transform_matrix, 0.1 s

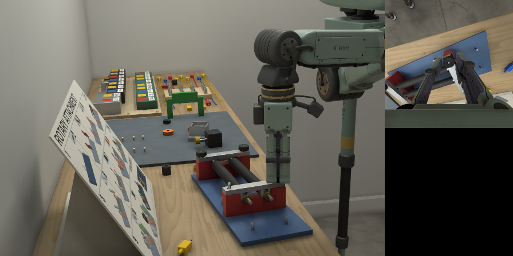R 629 429 90, 0 0 -100, 42 91 0, 31. Base. Camera 1058 1336 483, -26 -92 -29, -96 29 -5
matrix: -0.906 0.422 0.003 0.629 0.422 0.906 0.002 0.429 -0.002 0.003 -1.000 0.090; gripper: 0.031
base: 0.000 0.000 0.000

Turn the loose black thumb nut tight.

matrix: -0.993 0.122 0.002 0.629 0.122 0.993 0.003 0.429 -0.002 0.003 -1.000 0.089; gripper: 0.013
